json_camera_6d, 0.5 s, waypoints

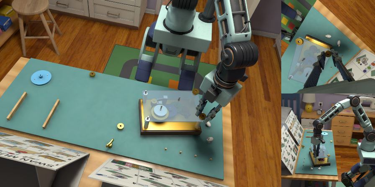R 223 73 781, -9 61 79, 67 63 -40, 24. Base. Camera 772, 9 -61 -79
{"arm": {"position": [0.223, 0.073, 0.781], "rotation": [0.739, -0.492, 0.461, 0.668, 0.626, -0.403], "gripper": 0.024}, "base": [0.000, 0.000, 0.000]}

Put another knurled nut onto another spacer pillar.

{"arm": {"position": [0.223, 0.074, 0.782], "rotation": [0.897, 0.392, -0.203, -0.433, 0.695, -0.574], "gripper": 0.000}, "base": [0.000, 0.000, 0.000]}
